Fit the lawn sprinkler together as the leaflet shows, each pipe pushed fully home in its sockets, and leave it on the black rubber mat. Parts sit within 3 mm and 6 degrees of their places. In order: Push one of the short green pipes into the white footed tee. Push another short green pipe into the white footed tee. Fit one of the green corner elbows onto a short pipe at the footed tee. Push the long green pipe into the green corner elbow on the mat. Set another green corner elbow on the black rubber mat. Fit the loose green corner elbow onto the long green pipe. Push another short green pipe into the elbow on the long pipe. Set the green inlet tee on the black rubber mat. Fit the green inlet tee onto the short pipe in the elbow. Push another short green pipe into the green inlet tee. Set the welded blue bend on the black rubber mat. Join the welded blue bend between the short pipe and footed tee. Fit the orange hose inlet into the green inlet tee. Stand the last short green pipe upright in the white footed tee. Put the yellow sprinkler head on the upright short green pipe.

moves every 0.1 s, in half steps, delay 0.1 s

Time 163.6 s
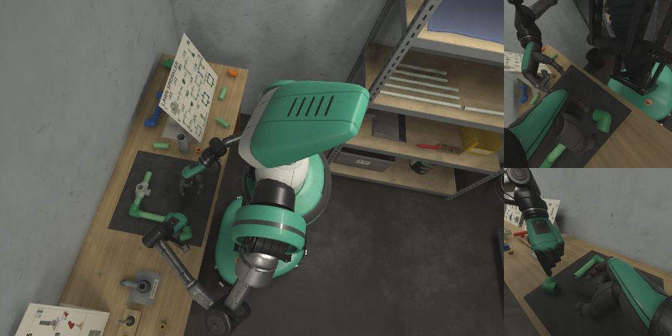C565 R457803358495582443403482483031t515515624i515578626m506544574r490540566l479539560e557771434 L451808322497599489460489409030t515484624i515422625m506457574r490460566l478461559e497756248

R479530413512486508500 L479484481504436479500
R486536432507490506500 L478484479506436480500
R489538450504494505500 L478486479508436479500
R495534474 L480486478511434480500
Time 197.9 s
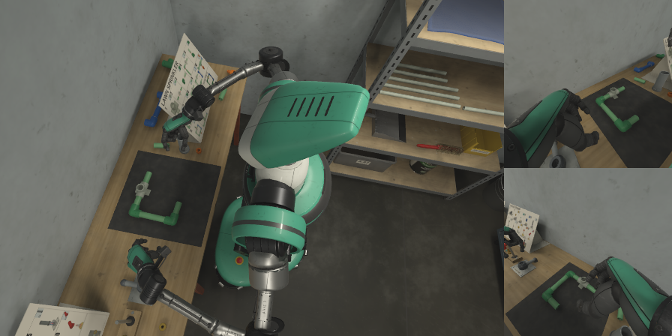C565 R446757387497586450401491491024t515520625i516574626m506543574r490540566l479539559e534732471 L432777303515586548590508458023t515480624i515426625m507457574r490460566l479461559e522745231

B500492500
R501500502 L501498502 B500483500
B500473500
B501465500
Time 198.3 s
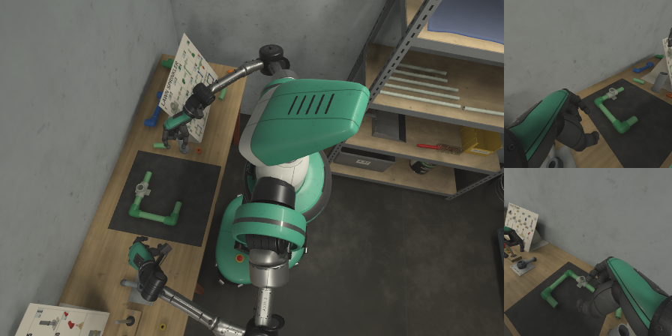C565 R447757390497587450401491491024t515520625i516574626m506543574r490540566l479539559e534732475 L433777306515586549591508458023t515480624i515426625m507457574r490460566l479461559e523745235

B501458500
B501452500
B500447500
B501444500
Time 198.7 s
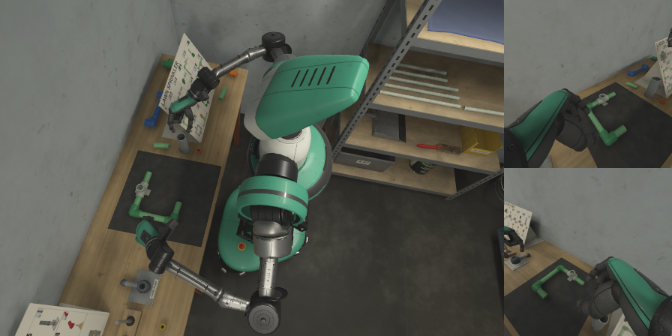C565 R450757410497586450401491491024t515520625i516574626m506543574r490540566l479539559e537732492 L436777325515586549590508458023t515480624i515426625m507457574r490460566l479461559e525745252

B501442500
B501442500
B500444500
B500447500
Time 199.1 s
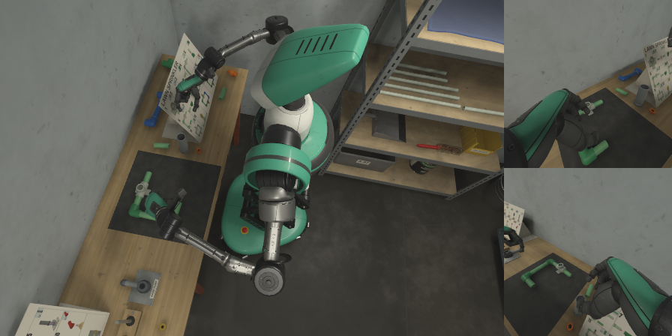C565 R454757434497586450401491491024t515520625i516574626m506543574r490540566l479539559e541732515 L440777350515586548590508458023t515480624i515426625m507457574r490460566l479461559e529745275

B501451500
B501457500
B501464500
B500472500
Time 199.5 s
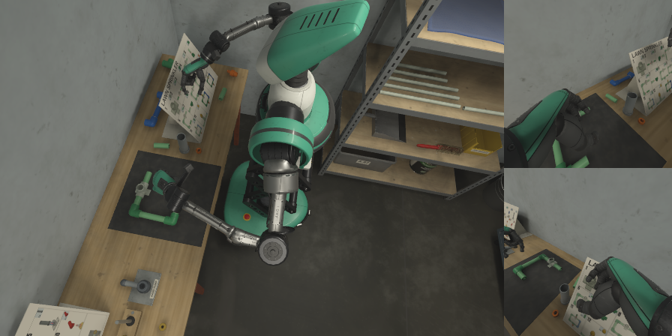C565 R457757454497586449401491491024t515520625i516574626m506543574r490540566l479539559e544731536 L443777370515586548590508458023t515480624i515426625m507457574r490460566l479461559e533744296

B500481500
B500490500
hold
hold
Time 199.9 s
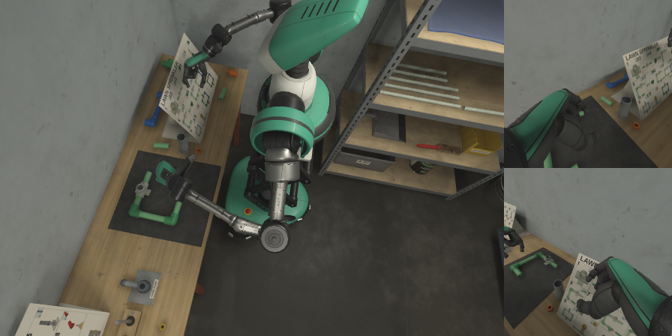C565 R458757461497586449401491491024t515520625i516574626m506543574r490540566l479539559e546731545 L444777377515586548590508458023t515480624i515426625m507457574r490460566l479461559e534744305

hold
hold
hold
hold
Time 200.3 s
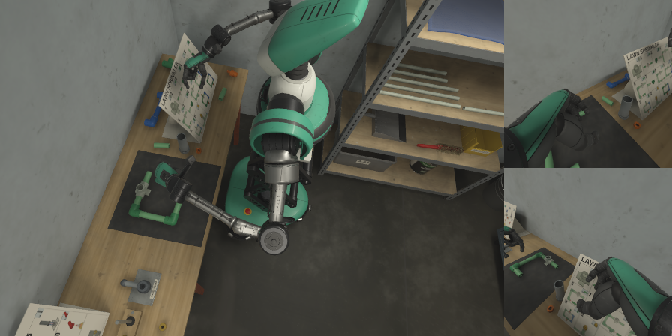C565 R458757460497586450401491491024t515520625i516574626m506543574r490540566l479539559e545732545 L444777376515586548590508458023t515480624i515426625m507457574r490460566l479461559e534744305

hold
hold
hold
R500504500 L500504500
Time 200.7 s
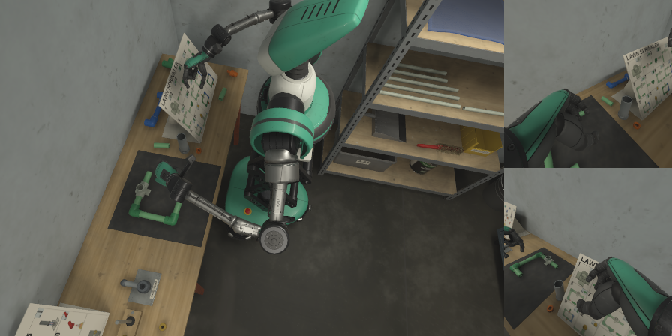C565 R458757460497586450401491491024t515520625i516574626m506543574r490540566l479539559e545732545 L444777376515586548590508458023t515480624i515426625m507457574r490460566l479461559e534745305

R500516500e499522498 L500516500e501526506
R500532500e499544498 L500532500e502550510
R500548500e499558498 L500548500e503564512
R498554501e499558498 L498554501e503562512
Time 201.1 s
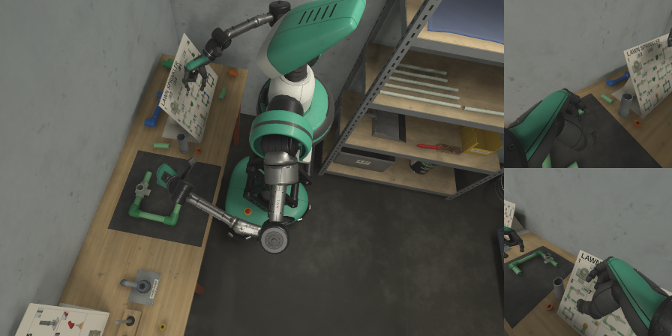C565 R458762460497586450401491491024t515520625i516574626m506543574r490540566l479539559e545736544 L444782376515586548590508458023t515480624i515426625m507457574r490460566l479461559e534749306

R500552500499500498500e499554498 L500552500e502558510
R500546500e498550501 L500546500499500498500e501554508
R500542500e496546502 L500540500e501550506
R500540500e496544502 L500540500e500548504
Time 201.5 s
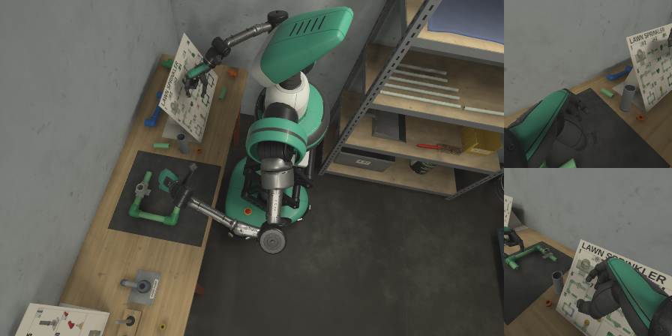C565 R458773461498586449401492491024t515520625i516574626m506543574r490540566l479539559e545747544 L444793376515586548591507458023t515480624i515426625m507457574r490460566l479461559e535762308

R500540500e497544503 L500542500e502548505
R500540500e497544503 L500540500e502550505
R500538500e497544503 L500538500e503552507
R502536499e497544503 L503536501e503552507
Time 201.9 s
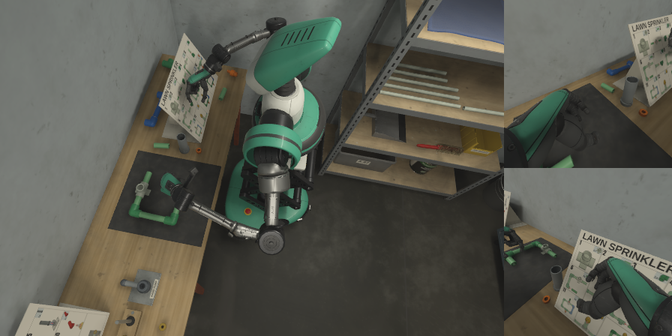C565 R458782461498586449401492491024t515520625i516574626m506543574r490540566l479539559e545757545 L444802376516586548591507458023t515480624i515426625m507457574r490460566l479461559e535772309

R502526499501500502500e495542504 L500526500501500502500e501550506
Re495530502 L500512500e501534506
Le500516504
hold
